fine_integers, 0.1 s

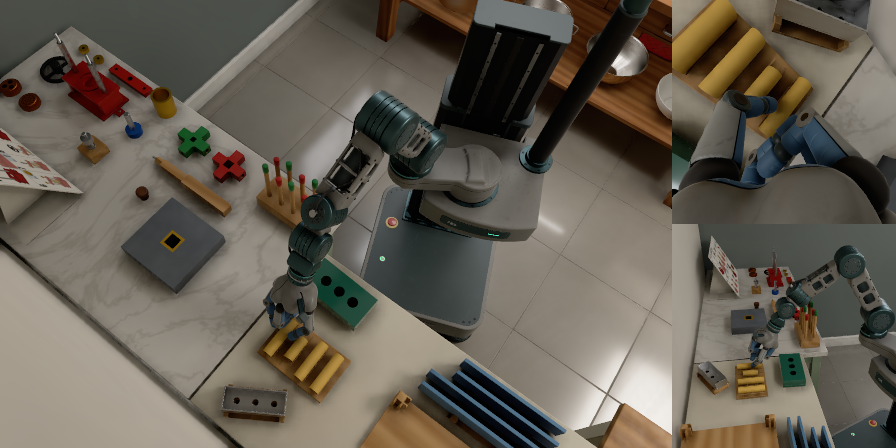R 568 -347 47, 51 -10 -86, -37 -92 -11, 30, tips 0 -25 157, -23 0 94, 0 24 158, 17 0 124. Base. Camera 894 -172 1335, -43 -9 -90, -27 96 3
56831,-34663,4653,-29618,6115,-8413,2991,0,-2453,15748,-2252,0,9446,0,2438,15772,1685,0,12394,0,0,0

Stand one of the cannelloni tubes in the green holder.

56864,-34692,3556,-29616,6111,-8436,2985,0,-2437,15741,-2364,0,9731,0,2481,15807,2060,0,11879,12,0,3
